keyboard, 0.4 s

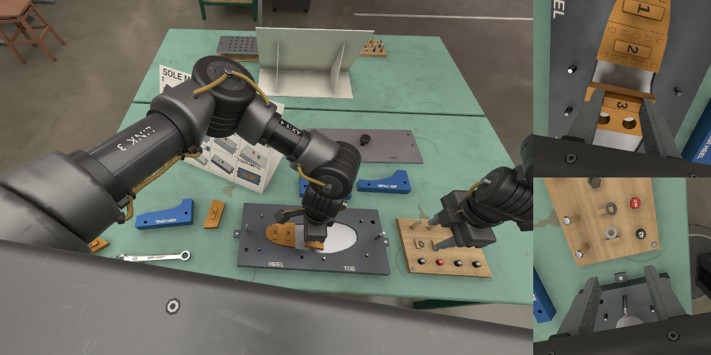R 417 570 189, 1 100 0, -6 0 -100, 48. L 115 643 222, 0 100 0, 6 0 100, 39. Base. Head 9 59. Camera 1517, 0 85 52, 100 0 0

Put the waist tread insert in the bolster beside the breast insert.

L> f18 w1 x10
